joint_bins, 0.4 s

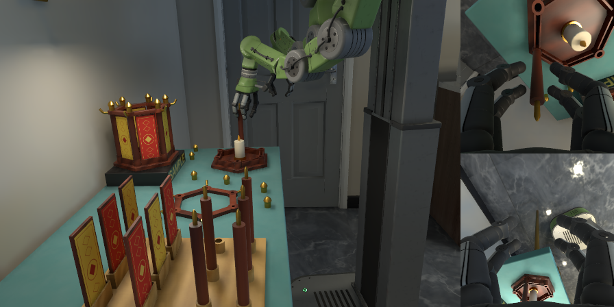R joints 80 -16 77 47 128 138 -107, 152 -616 191, 0 0 -100, -90 43 0, 51, tips 18 -33 147, 18 33 147, -18 32 146, -18 -32 146. L joints -64 21 32 53 134 119 75, 349 -298 167, 15 -10 -98, 61 79 1, 31, tips 18 24 147, 18 -23 147, -18 -23 147, -18 23 147. Torso joints 816. Base. Camera 422 1071 455, 0 -95 -31, -100 2 -6

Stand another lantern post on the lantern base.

128 128 128 128 128 128 128 102 128 128 128 128 128 128 128 128 128 128 128 128 128 127 138 128 119 143 118 62 128 128 128 128 128 128 128 128 128 128 128 128 128 128 128 128
